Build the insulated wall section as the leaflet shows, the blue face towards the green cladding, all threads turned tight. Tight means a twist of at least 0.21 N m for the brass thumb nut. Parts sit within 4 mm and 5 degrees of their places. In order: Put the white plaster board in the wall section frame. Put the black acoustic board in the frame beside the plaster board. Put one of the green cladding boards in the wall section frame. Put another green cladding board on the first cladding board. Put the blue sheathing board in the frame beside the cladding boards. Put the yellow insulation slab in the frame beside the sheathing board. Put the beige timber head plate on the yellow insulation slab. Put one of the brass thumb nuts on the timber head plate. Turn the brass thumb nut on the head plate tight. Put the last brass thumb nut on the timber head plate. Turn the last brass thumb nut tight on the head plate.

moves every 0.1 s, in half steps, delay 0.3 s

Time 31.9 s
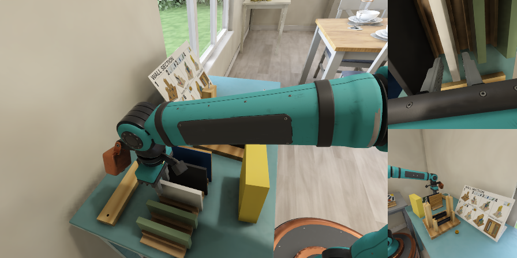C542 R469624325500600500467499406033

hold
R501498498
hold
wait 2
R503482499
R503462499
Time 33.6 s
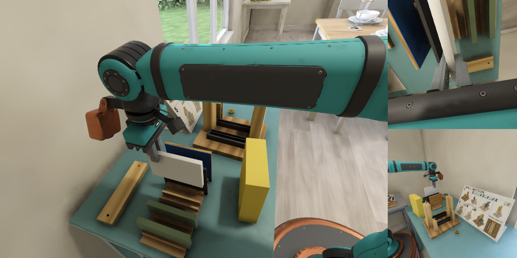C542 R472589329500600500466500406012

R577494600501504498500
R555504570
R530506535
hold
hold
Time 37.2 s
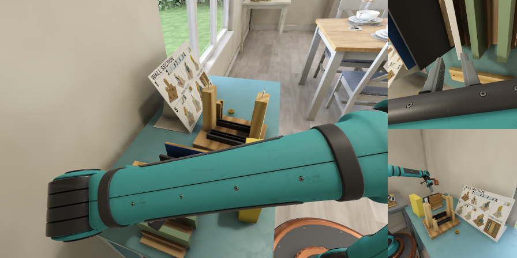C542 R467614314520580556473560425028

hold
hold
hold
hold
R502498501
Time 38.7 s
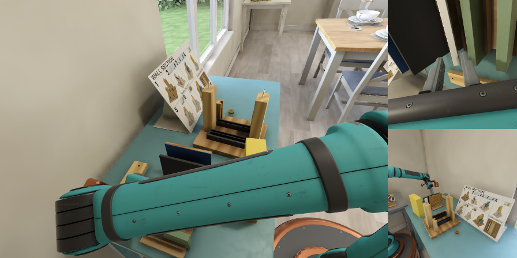C542 R467618315521579558473562426028

R512538529
R510530525
R507516516
hold
hold
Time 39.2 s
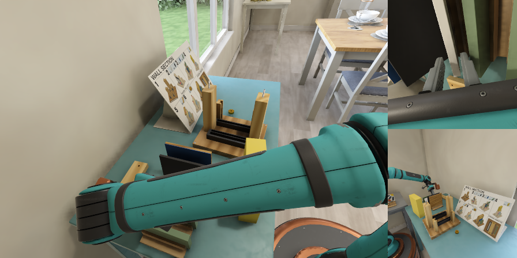C542 R469626321521579558474561426028

R503498499500500500472
hold
hold
hold
hold
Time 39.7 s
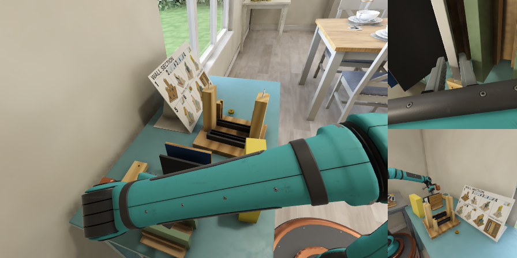C542 R470627321521579557474561425012

hold
R500482496
R497466489499500502500
R495450485492500505500
R497444486481500507500
R500450493470500510500
R503460499464500513500
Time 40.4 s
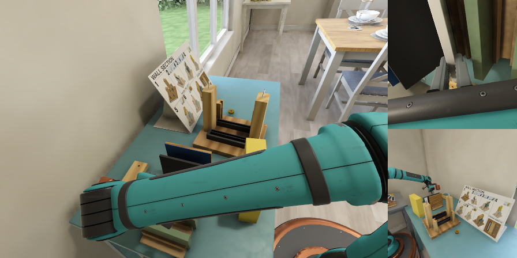C542 R469624320521579557473561425012

R504470505460500515500
R505472508457500516500
R505472508457500516500
R504472505457500516500
R504472505460500515500
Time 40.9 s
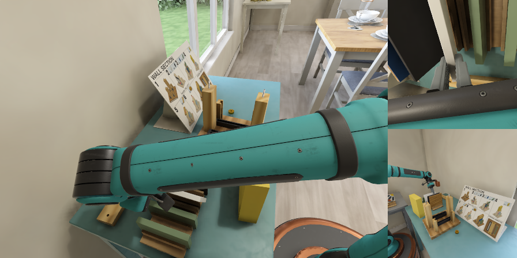C542 R469615319514592537469539413012

R502472504463500514500
R502476504471500512500
R502482504479500508500
R503488502488500504500
hold
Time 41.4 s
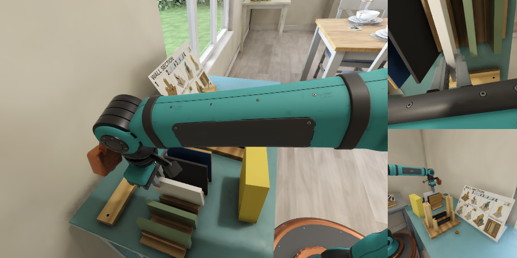C542 R469610320503600508466508406012

hold
hold
R503482499
R503462499
R502436501
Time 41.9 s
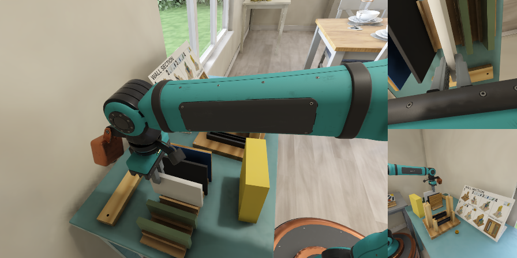C542 R469609321500600500466500406012

R507416504
R513396517
R525386532500502500500
R542396557
R559418579500504500500
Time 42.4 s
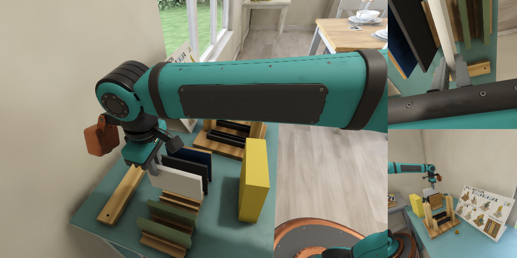C542 R470596322500600500466500406012

R570452598
R577480607499504497500
R579506611501504498500
R581522612501504498500
R580534609501504498500
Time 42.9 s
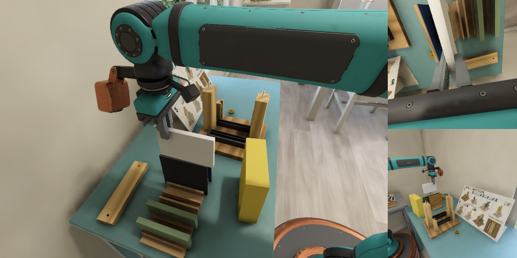C542 R482580338499600500464499407012

R578540608501504498500
R577548607501504498500
R577552607501504498500
R574558603501504498500
R572564600501504498500
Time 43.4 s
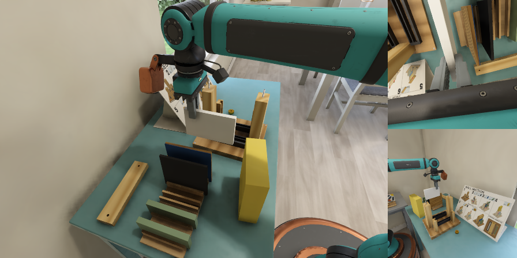C542 R498587362500600499461499408012

R562574589501504498500
R553582573
R536576548
R520562524
R507536507
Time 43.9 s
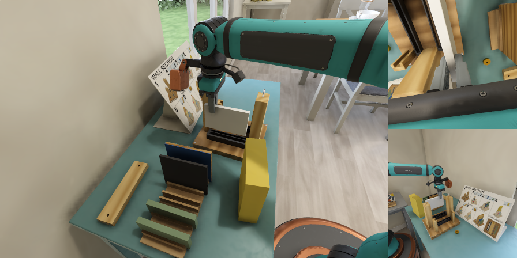C542 R512601382500600499459499409012

hold
hold
hold
hold
hold
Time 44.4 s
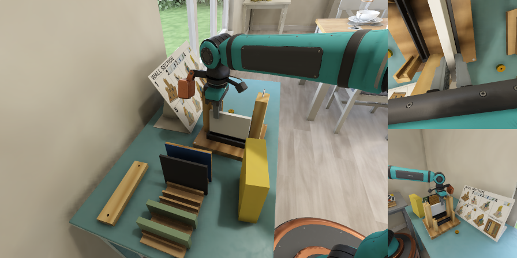C542 R515610386501600500459500409012

R502498497
R500498496
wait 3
R499504497
R499510497
R501516498
R501518498
R501520498
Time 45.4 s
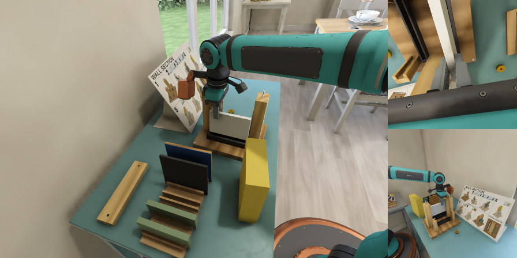C542 R514611386501600500459500409012

R501522498
R501526498
R502528497
R502524497
R502516497
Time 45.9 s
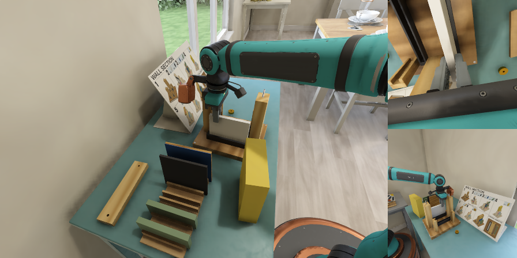C542 R514615386501600500459500409012

R501508498
hold
hold
hold
R501500498500500500511
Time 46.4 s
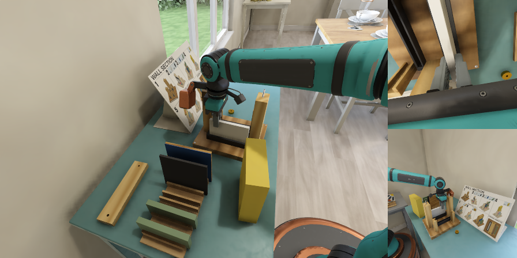C542 R515620386501600500459500409012

hold
hold
hold
hold
hold
R500478496
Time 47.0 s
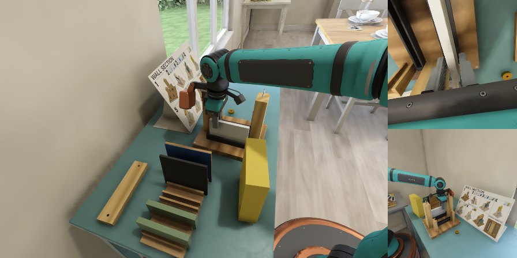C542 R515620386501600499459500409023

R500458496
R493426489
R483408478500500500505
R460408454499498502500
R440424430
R424450410496496502500
R416472400496496502500
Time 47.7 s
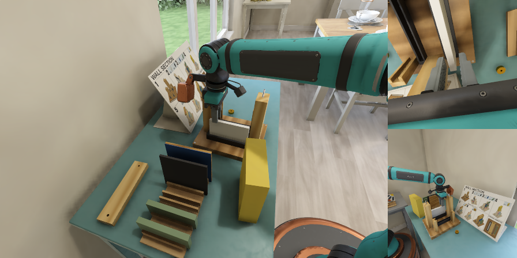C542 R513608384501600500459500409028

R414488396494494501500
R412498395494494501500
R412504395493494503500
R412506395
R417506399495496504500
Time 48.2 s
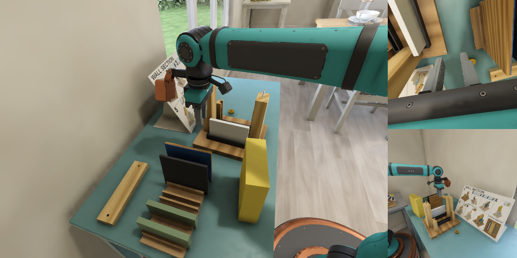C542 R496600365500600497462498408028

R422506406495496504500
R438506426
R456504446496498502500
R477502469
hold
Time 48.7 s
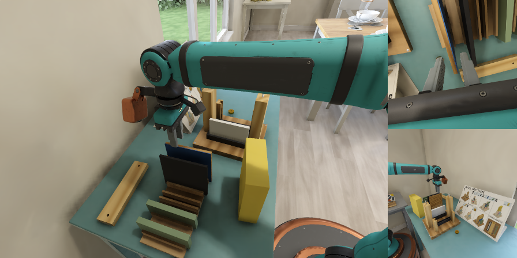C542 R478601344498600494465494407028

R498498496
hold
hold
hold
hold
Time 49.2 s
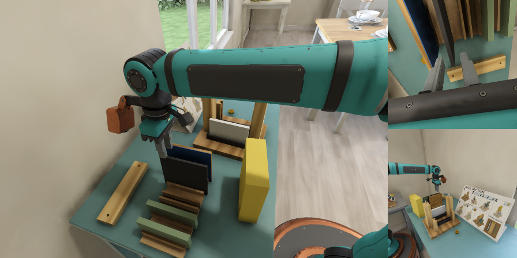C542 R473602338498600493466493406028

hold
R502498501
hold
hold
R503498499
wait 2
R503512499
R506528499
R506544499
R506550499
R503546499
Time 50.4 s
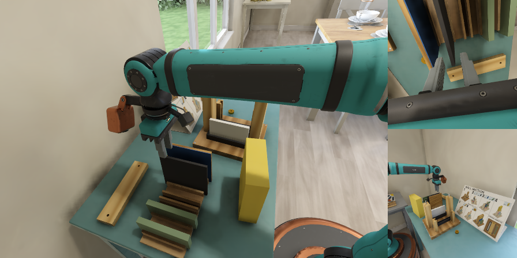C542 R473603339498600493466493406028

R503538499
R503524499
hold
hold
R501498498502498501472
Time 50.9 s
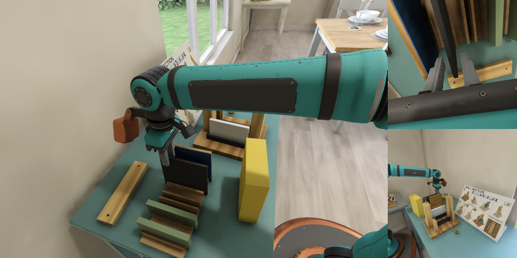C542 R474613339498600493466493406028

hold
hold
R501498498500500500500
hold
hold
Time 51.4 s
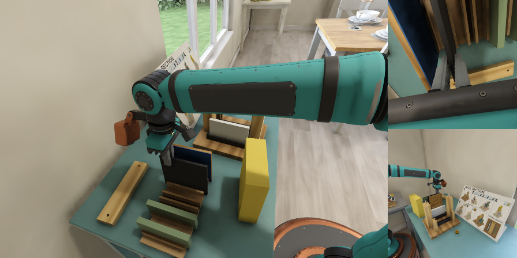C542 R474614338498600494466493406007

R503482499
R503462499
R503434499
R503410499
R500388500
R502374501
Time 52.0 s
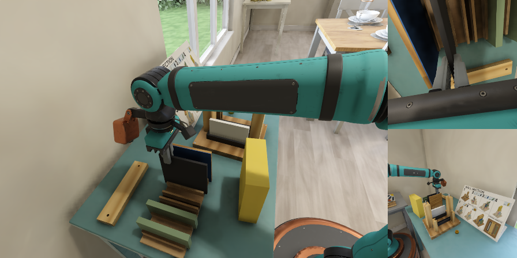C542 R474609338498600494466493406007

R507366507
R517366515
R531376534501502498500
R547392553501504498500
R564418575503504499500
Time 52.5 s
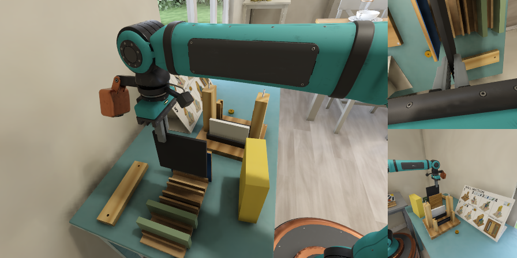C542 R475583340497600494466493406007

R576442590503504499500
R585464598504504498500
R587480602505506496500
R589486603505506496500
R589492603505506496500
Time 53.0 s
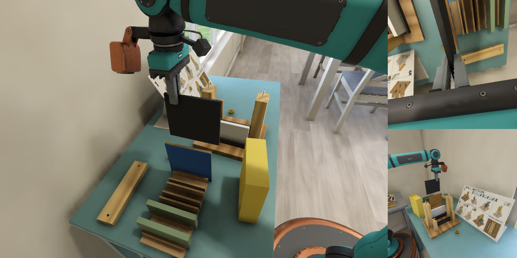C542 R488567355498600495464494407007

R589500603504506498500
R587516599506506499500
R579542589
R568572576504504498500
R549600554
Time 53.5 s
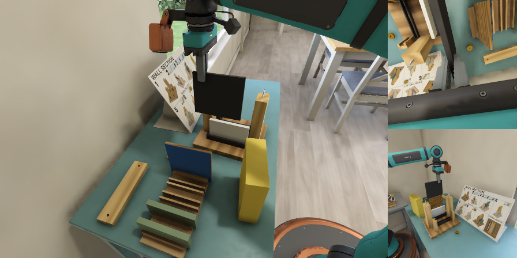C542 R506566378499600498459497409007

R531618534
R515624514
R505618503
R504594498
R502566497
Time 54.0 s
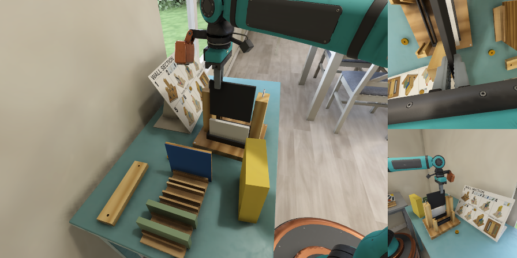C542 R516587389500600499458499409007

R502536497
hold
hold
hold
R501496498501500498500
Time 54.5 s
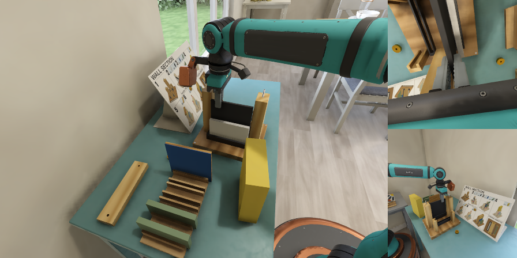C542 R516601389500600499458499409007

hold
hold
hold
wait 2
R500496496
hold
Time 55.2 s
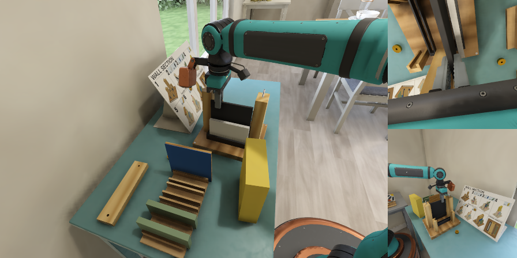C542 R516601389500600500458500409007

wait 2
R502504497
R502512497
R502518497
R499522497
R499526497
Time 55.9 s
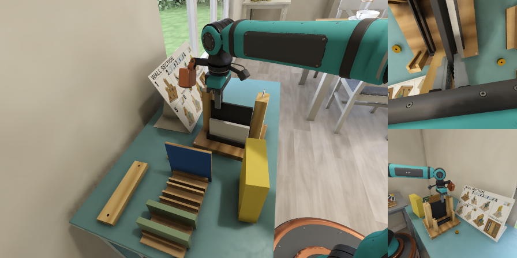C542 R516602389500600500458500409007

R501530498
R502528497
R502520497
hold
R501502498
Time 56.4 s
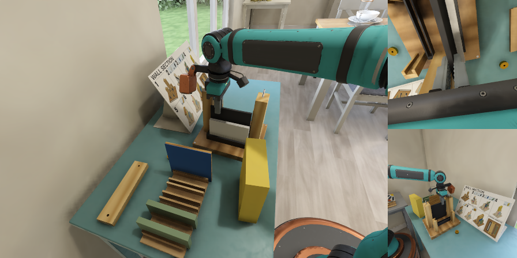C542 R516609389500600500458500409007

hold
hold
R501500498500500500511
hold
hold
hold
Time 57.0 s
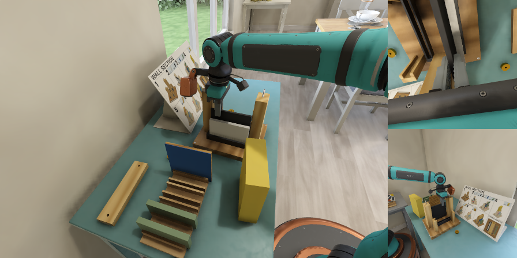C542 R516610389500600500458500409015

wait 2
R501478498
R499456494
R492426483
R479410466500498500518
R459420437
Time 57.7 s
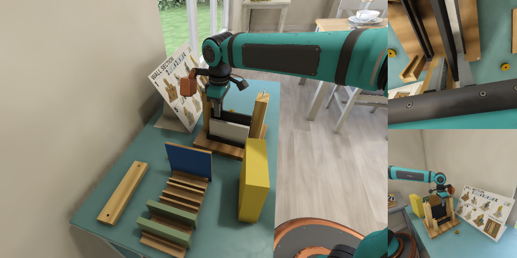C542 R516608389500600500458500409018

R442442412500498500500
R430470393500496500500
R426490385
R425506382499496502500
R423514381499496502500
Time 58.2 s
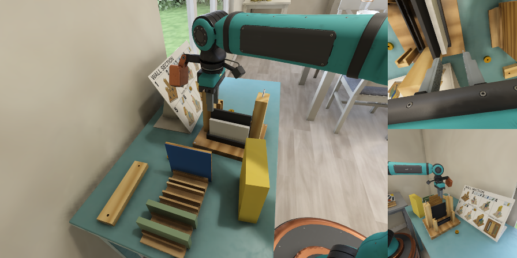C542 R507594376500600500459500409036

R424520384
R424524384499496502500
R423526386
R424528384499496502500
R423532386
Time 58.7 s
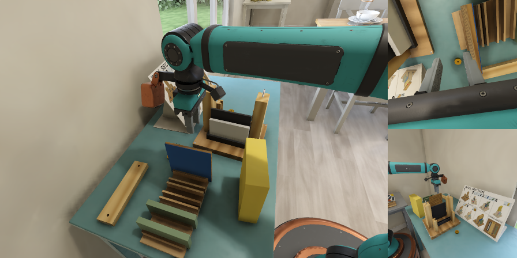C542 R490596351500600500462500408036

R425538387500496500500
R427548390
R431558395497496501500
R440572408
R451580424
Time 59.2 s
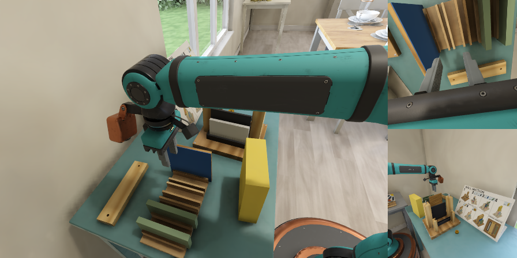C542 R474604327501600501464501407036

R468574449499498502500
R485560472
R495536490
hold
hold
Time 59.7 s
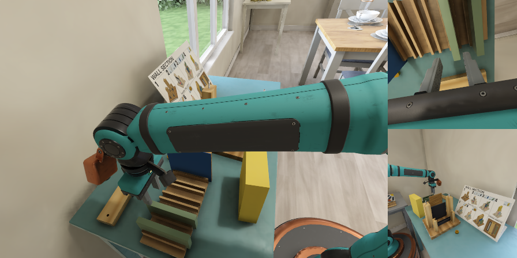C542 R464619313500600500466500406036

hold
R503498499
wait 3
R502498501
R503498502
hold
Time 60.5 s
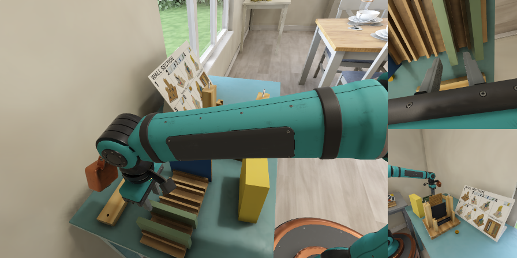C542 R464622312500600500466500406036

R502498501
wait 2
R503512499
R504528500
R506544499
R504548500
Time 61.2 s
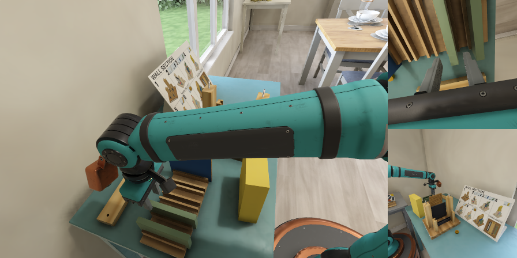C542 R464622312500600500466500406036

R504546500
R503538499
R503524499
hold
hold
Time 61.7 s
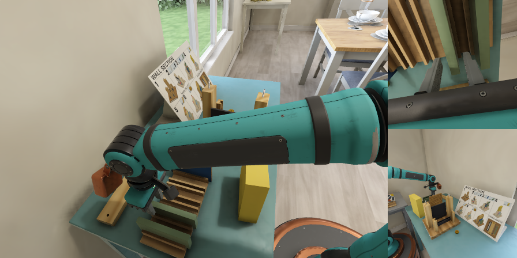C542 R464631312500600500466500406036

R502498501500500500464
hold
hold
hold
hold
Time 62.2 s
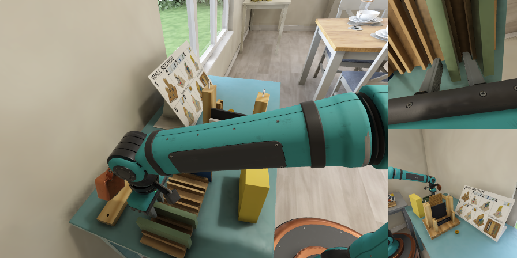C542 R464633312500600500466500406017

hold
R503482499
R503464499
R503438499
R504420505
R510400514
R518384528
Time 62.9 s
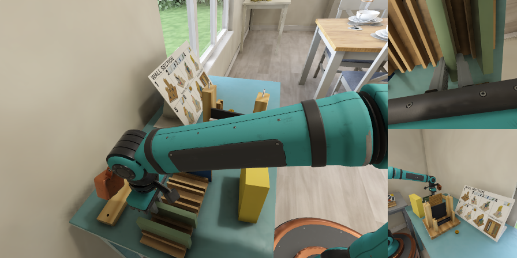C542 R464630312500600500466500406015

R530380542
R538386557500502500500
R547396572
R552406582
R559418591501502498500
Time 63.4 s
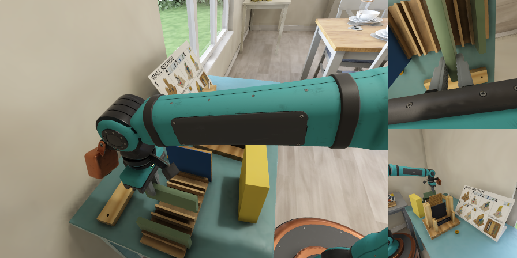C542 R468608318500600500466500406015

R562430598
R566438602501504498500
R567444604
R569450605
R568452606503502499500
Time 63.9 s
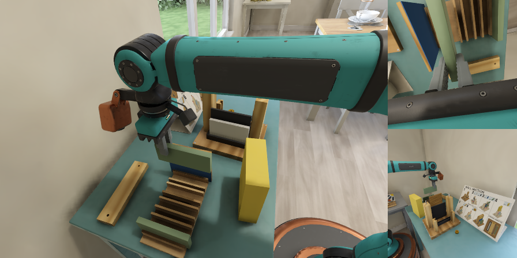C542 R479590336500600499464499407015

R570454607
R569452609501504498500
R570452607
R569452609500504500500
R570454607
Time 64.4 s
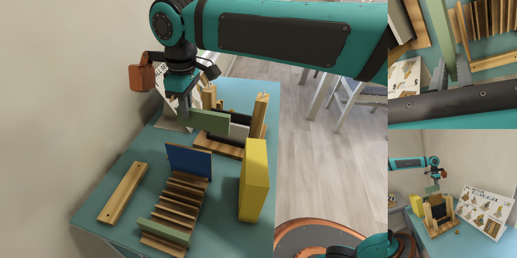C542 R493580359500600500463500407015

R569456609
R569462609501502498500
R570470610501504498500
R570488610
R570508610501504498500
